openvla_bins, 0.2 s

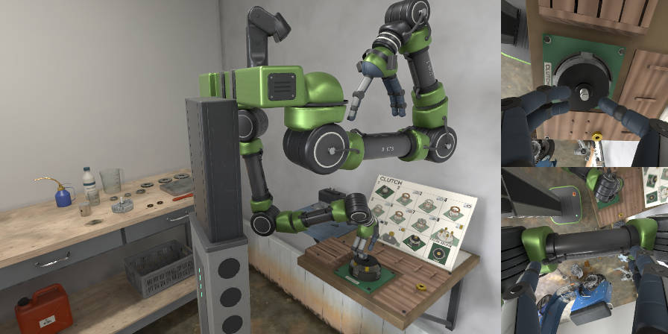R 315 -136 775, 3 96 27, 93 -13 34, 126, tips 0 -75 146, 12 74 147, -12 74 147. L 435 327 1166, 8 94 33, 78 -27 57, 36, tips 0 27 129, 12 -26 131, -12 -26 131. Base. Camera 1576, -4 -96 -27

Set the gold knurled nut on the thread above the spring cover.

128 128 128 128 128 128 255 128 128 128 128 128 128 128 128 128 128 123 127 128 128 128 74 128 128 128 128 128 128 128 128 128 128 128 128
